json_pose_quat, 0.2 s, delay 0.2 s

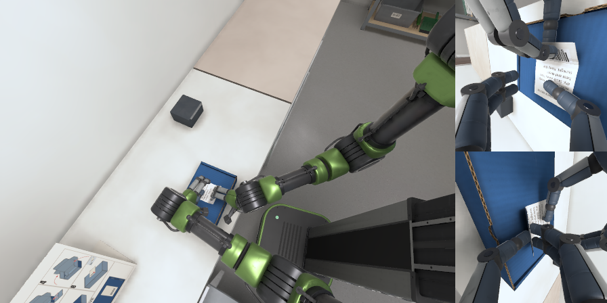R 480 -25 101, 76 -12 -64, 63 -10 77, 0, tips 0 -7 144, 12 5 146, -12 6 145. L 537 -35 119, -17 -73 -67, 14 65 -75, 37, tips 0 27 145, 12 -27 147, -12 -27 146. Base. Camera 355 138 903, 16 -39 -91, -96 -29 -4
{"right": {"position": [0.480, -0.025, 0.101], "rotation": [0.321, 0.688, 0.589, 0.276], "gripper": 0.000, "thumb": [0.000, -0.007, 0.144], "index": [0.012, 0.005, 0.146], "middle": [-0.012, 0.006, 0.145]}, "left": {"position": [0.537, -0.035, 0.119], "rotation": [0.048, -0.098, -0.907, 0.406], "gripper": 0.037, "thumb": [0.000, 0.027, 0.145], "index": [0.012, -0.027, 0.147], "middle": [-0.012, -0.027, 0.146]}, "base": [0.000, 0.000, 0.000]}

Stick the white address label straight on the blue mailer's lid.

{"right": {"position": [0.480, -0.024, 0.101], "rotation": [0.321, 0.689, 0.589, 0.276], "thumb": [0.000, -0.001, 0.142], "index": [0.012, -0.003, 0.143], "middle": [-0.012, -0.002, 0.142]}, "left": {"position": [0.536, -0.044, 0.118], "rotation": [0.047, -0.097, -0.906, 0.409]}}
